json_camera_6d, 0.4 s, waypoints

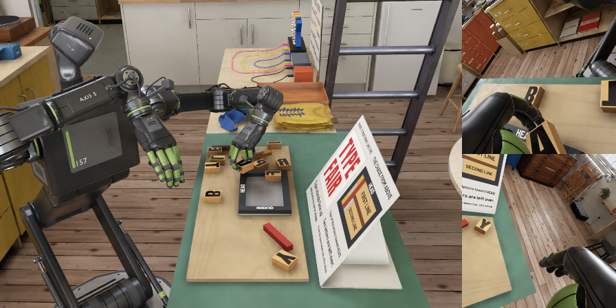R -157 38 1135, 3 88 47, 65 34 -68, 96, tips 15 -12 123, 21 106 124, 4 106 125, -13 107 122, -28 104 102. L 40 29 1525, 2 88 47, 73 -33 59, 45, tips 15 -16 124, 23 -76 125, 6 -76 125, -10 -42 56, -22 -42 51. Base. Camera 828, -3 -88 -47
{"right": {"position": [-0.157, 0.038, 1.135], "rotation": [0.757, -0.327, 0.566, 0.653, 0.341, -0.676], "gripper": 0.096, "thumb": [0.015, -0.012, 0.123], "index": [0.021, 0.106, 0.124], "middle": [0.004, 0.106, 0.125], "ring": [-0.013, 0.107, 0.122], "little": [-0.028, 0.104, 0.102]}, "left": {"position": [0.040, 0.029, 1.525], "rotation": [-0.681, -0.331, 0.654, 0.732, -0.334, 0.593], "gripper": 0.045, "thumb": [0.015, -0.016, 0.124], "index": [0.023, -0.076, 0.125], "middle": [0.006, -0.076, 0.125], "ring": [-0.010, -0.042, 0.056], "little": [-0.022, -0.042, 0.051]}, "base": [0.000, 0.000, 0.000]}

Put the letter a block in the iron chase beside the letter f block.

{"right": {"position": [-0.159, 0.037, 1.135], "rotation": [0.757, -0.328, 0.566, 0.653, 0.340, -0.677], "gripper": 0.096, "thumb": [0.015, -0.012, 0.123], "index": [0.021, 0.106, 0.124], "middle": [0.004, 0.106, 0.125], "ring": [-0.013, 0.107, 0.122], "little": [-0.028, 0.104, 0.102]}, "left": {"position": [0.054, 0.027, 1.515], "rotation": [-0.565, -0.376, 0.734, 0.825, -0.282, 0.490], "gripper": 0.030, "thumb": [0.017, -0.035, 0.121], "index": [0.023, -0.067, 0.124], "middle": [0.006, -0.067, 0.123], "ring": [-0.011, -0.042, 0.057], "little": [-0.022, -0.042, 0.050]}, "base": [0.000, 0.000, 0.000]}
